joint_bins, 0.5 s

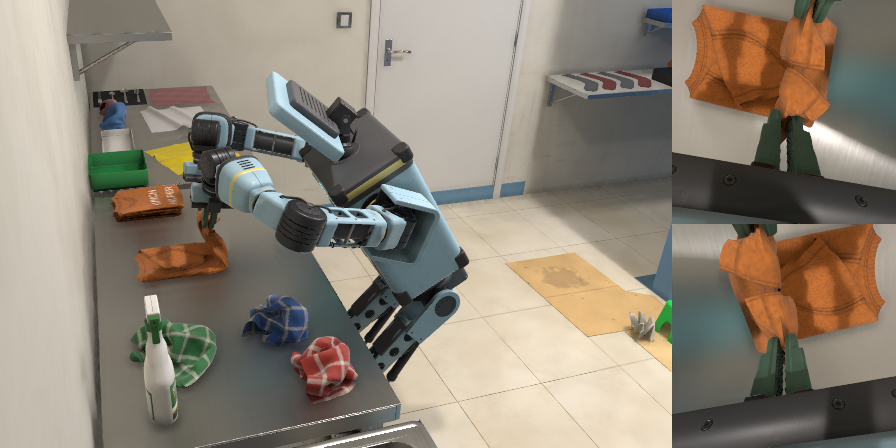R joints 130 23 -73 93 96 -97 -20, 525 -52 1048, 13 20 -97, 99 1 13, 5. L joints 141 29 -89 96 -72 80 -23, 526 56 1048, 14 -29 -95, -99 0 -14, 8. Torso joints 349. Base. Camera 715 1669 1887, -29 -84 -46, -95 31 3

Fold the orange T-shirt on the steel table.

125 118 119 88 114 139 95 0 117 115 125 88 116 124 99 18 129 128 128 128
